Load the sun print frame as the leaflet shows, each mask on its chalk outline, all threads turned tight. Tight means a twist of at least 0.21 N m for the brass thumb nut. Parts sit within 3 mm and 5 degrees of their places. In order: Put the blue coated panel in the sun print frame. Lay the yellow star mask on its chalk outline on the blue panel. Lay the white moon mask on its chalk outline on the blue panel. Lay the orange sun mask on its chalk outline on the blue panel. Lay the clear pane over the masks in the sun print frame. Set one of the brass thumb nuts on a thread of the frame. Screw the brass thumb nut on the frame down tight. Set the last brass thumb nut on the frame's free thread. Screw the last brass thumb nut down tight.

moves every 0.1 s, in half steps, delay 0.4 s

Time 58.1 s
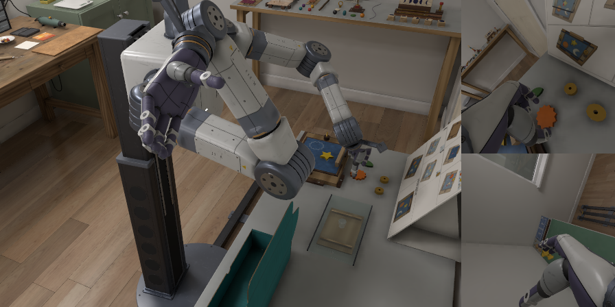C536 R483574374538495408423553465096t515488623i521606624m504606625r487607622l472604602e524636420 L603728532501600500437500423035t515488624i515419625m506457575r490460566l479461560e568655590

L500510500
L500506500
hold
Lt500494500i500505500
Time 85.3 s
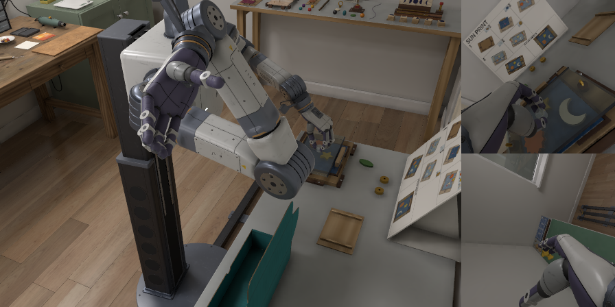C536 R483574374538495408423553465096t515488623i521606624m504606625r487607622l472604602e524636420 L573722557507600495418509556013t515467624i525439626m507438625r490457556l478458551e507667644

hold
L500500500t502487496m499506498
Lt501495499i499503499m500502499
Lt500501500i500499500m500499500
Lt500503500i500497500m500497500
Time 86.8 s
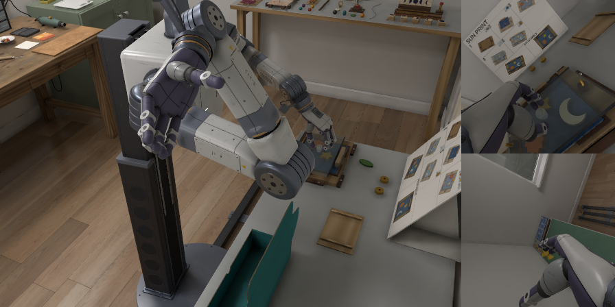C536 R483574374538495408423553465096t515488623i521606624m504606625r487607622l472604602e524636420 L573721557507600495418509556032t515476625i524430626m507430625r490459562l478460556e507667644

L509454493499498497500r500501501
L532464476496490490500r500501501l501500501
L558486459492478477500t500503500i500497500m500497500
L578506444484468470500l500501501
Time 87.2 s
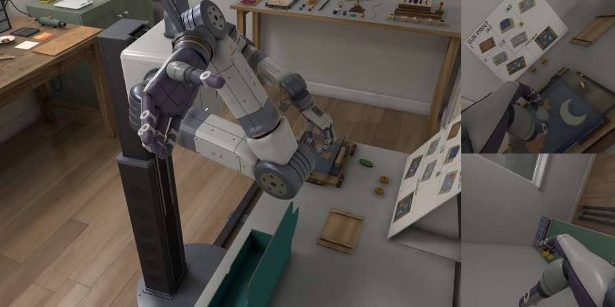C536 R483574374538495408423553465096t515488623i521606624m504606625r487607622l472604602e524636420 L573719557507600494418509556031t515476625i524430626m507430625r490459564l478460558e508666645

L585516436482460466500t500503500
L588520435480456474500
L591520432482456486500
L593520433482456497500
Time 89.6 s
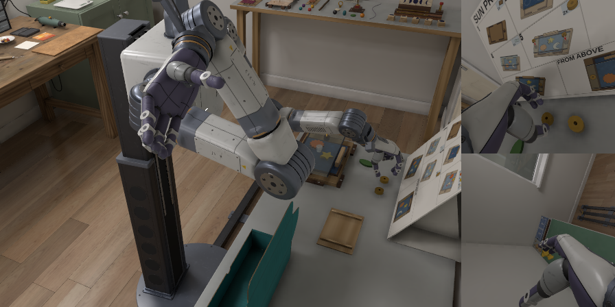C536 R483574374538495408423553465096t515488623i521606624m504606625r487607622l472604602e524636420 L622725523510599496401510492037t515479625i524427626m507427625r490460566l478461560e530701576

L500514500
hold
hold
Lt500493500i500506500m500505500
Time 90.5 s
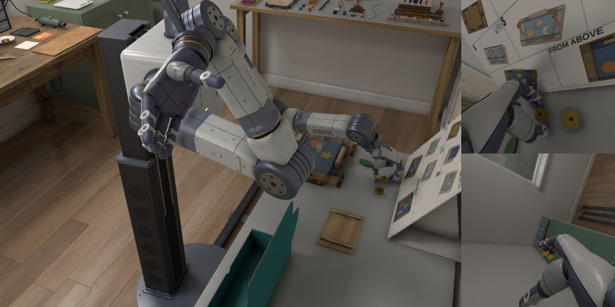C536 R483574374538495408423553465096t515488623i521606624m504606625r487607622l472604602e524636420 L622731523500600500400500492036t515478625i524428626m507428625r490460566l478461560e533699573

Lt500500499i500501499m500505500
Lt501495499i499505499m500501500
Lt501490498i499507499m500502499r500500498l501499498
Lt501488498i499506499r500500497
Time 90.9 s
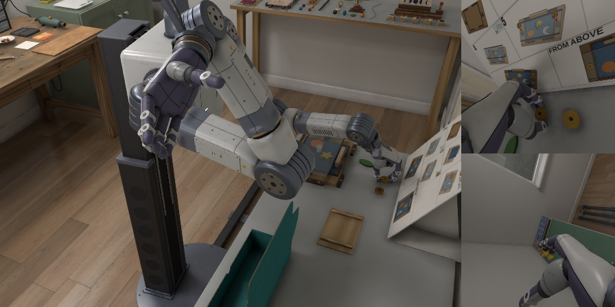C536 R483574374538495408423553465096t515488623i521606624m504606625r487607622l472604602e524636420 L622731523501600500400501492022t515472625i524435626m507434625r490460566l478461560e533699573

Ll501500497
Li499506498r500500497l500500498
Li499507498m499503499r500500497l500500498
Ll501500498
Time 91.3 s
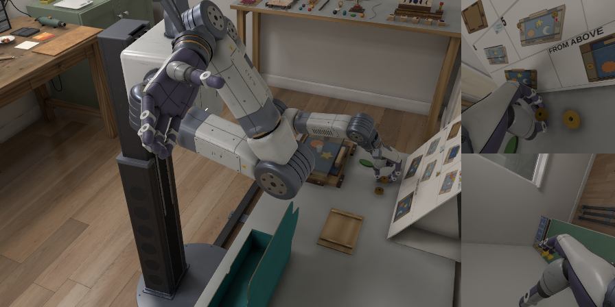C536 R483574374538495408423553465096t515488623i521606624m504606625r487607622l472604602e524636420 L622731523501600500400501492021t515473625i524437626m507436626r490460566l478461559e533699573

Lm500503498r500500497l501499498
Ll501499498
L500492500r500499497l500500498
L500478500t502489497l500500498
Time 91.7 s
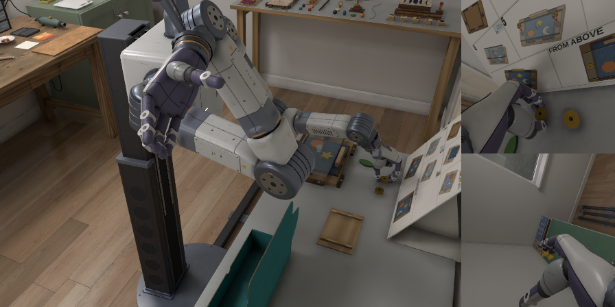C536 R483574374538495408423553465096t515488623i521606624m504606625r487607622l472604602e524636420 L622731523501600500400501492020t514471625i524436626m506436625r490460562l479460556e533699573

L493462512500498500500r500499498
L480452533500496500500r500499498l500499498
L462454560500488500500i499508498
L445464585500478500500t502489497m500504499r500499499l500499499
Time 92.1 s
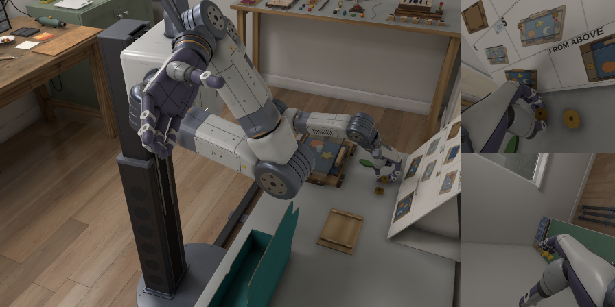C536 R483574374538495408423553465096t515488623i521606624m504606625r487607622l472604602e524636420 L622731523500600500400500492020t514471625i524436626m507436625r490459559l479460553e533699573

L436474601499470502500t502488497r499499499e450518562
L433478609499466502500
L433478609501466503500r500499499
L430478610502466501500
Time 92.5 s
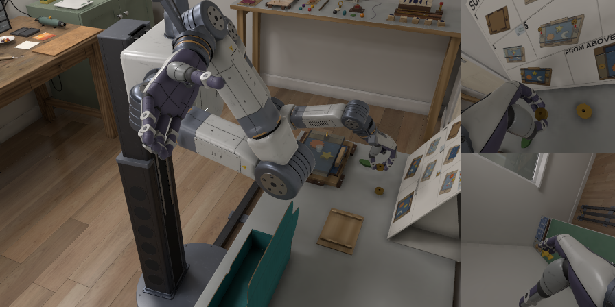C536 R483574374538495408423553465096t515488623i521606624m504606625r487607622l472604602e524636420 L617722531501600500401501487020t514471625i524436626m507436625r490458557l478459551e532700577

L431478608502466501500
L433478609502464501500
L435482605499468502500
L440490596499476502500e440496551
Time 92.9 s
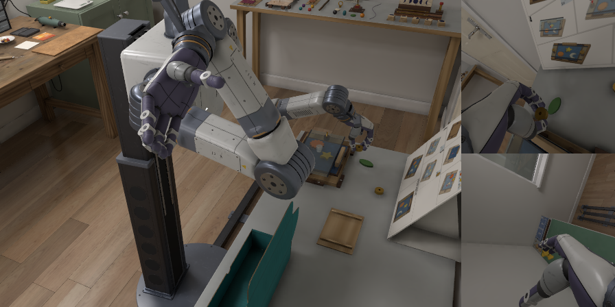C536 R483574374538495408423553465096t515488623i521606624m504606625r487607622l472604602e524636420 L604717552500600500406500465020t515471625i525436626m507436625r490457556l478459551e521703588

L454504574501486503500
L473522545
L488528519502498501500
L498520504
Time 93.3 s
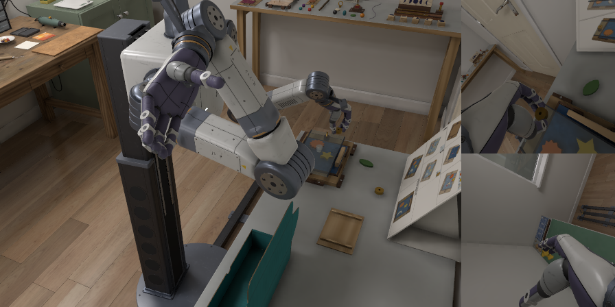C536 R483574374538495408423553465096t515488623i521606624m504606625r487607622l472604602e524636420 L591713573500600499416500446020t515471625i525436626m507436625r490457556l478459551e509705598

hold
hold
hold
hold
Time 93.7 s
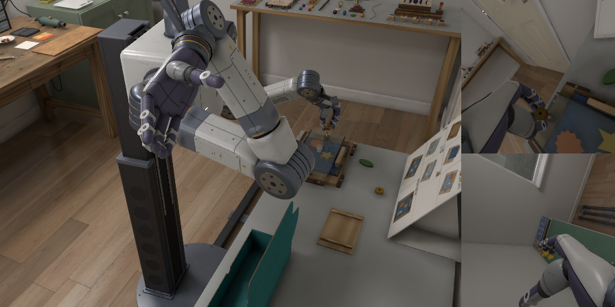C536 R483574374538495408423553465096t515488623i521606624m504606625r487607622l472604602e524636420 L585717582500600500419500442020t515471625i525436626m507436625r490457556l478459551e500704604

L498500499
L496502498498498499500
L496506498
L500510500
L499512502
L500512500
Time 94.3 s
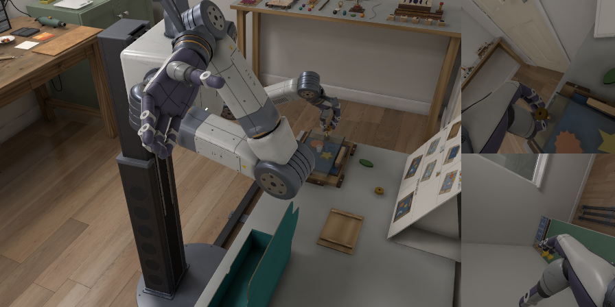C536 R483574374538495408423553465096t515488623i521606624m504606625r487607622l472604602e524636420 L585717581500600500419500442020t515471625i525436626m507436625r490457556l478459551e499704604

L500512500i498509497
L500512500
L500510500
L500510500
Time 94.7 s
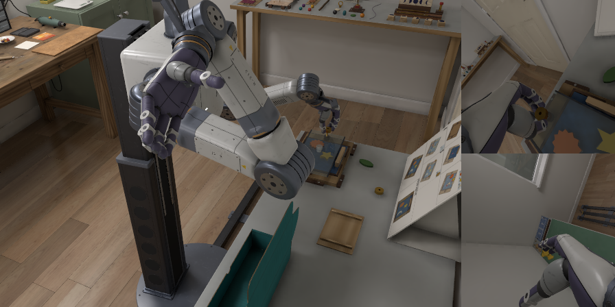C536 R483574374538495408423553465096t515488623i521606624m504606625r487607622l472604602e524636420 L585719581500600499419500441020t515471625i525436626m507436625r490457556l478459551e498704604

hold
hold
L500500500
hold
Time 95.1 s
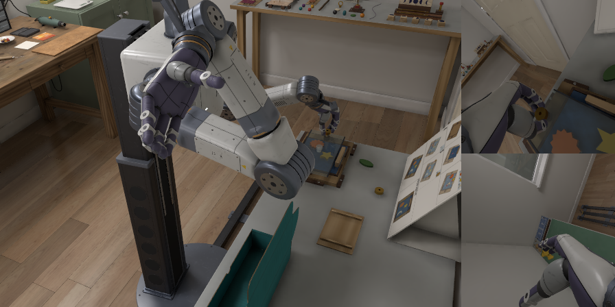C536 R483574374538495408423553465096t515488623i521606624m504606625r487607622l472604602e524636420 L585722581500600499419500441020t514471625i524436626m507436625r490457556l478459551e497704603

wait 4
L500500500502540501500t503486496i498510497m499504498
L500500500502582501500t503481494i498512496m499507497r499500500
L499500502502604501500t503480494i498513496
L499500502500606500500
L500500500498608499500
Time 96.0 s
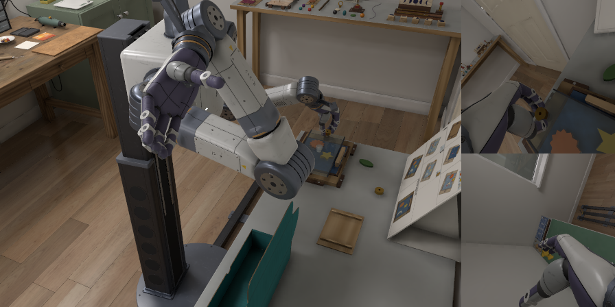C536 R483574374538495408423553465096t515488623i521606624m504606625r487607622l472604602e524636420 L585722581500600499419500441020t514471625i524436626m507436625r490457556l478459551e496704603

L500500500497608501500
L500500500497608501500
L500500500499608502500e558394574
L500500500500606500500
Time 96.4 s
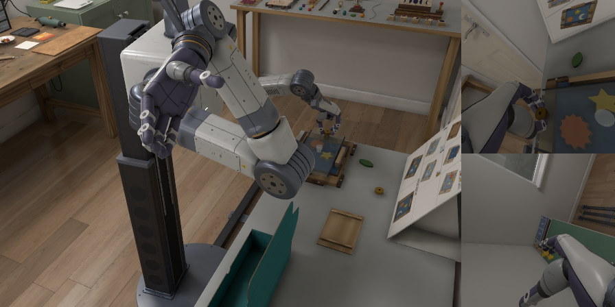C536 R483574374538495408423553465096t515488623i521606624m504606625r487607622l472604602e524636420 L585722582500600501400500499019t515470624i524436626m506437624r490457556l478459551e492694623

L502500501500606500500e571452517
L502500501497606501500
L502500501497608501500
L502500501499608502500
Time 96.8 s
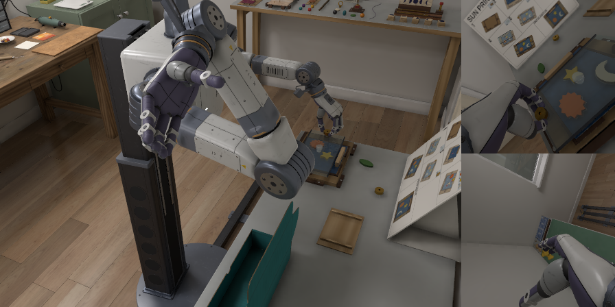C536 R483574374538495408423553465096t515488623i521606624m504606625r487607622l472604602e524636420 L585722582499600501425499566019t515470624i524436626m506437624r489457556l478459551e500673642

L500500500500608500500
L500500500500608500500
L500500500500600500500
L502498501500566500500
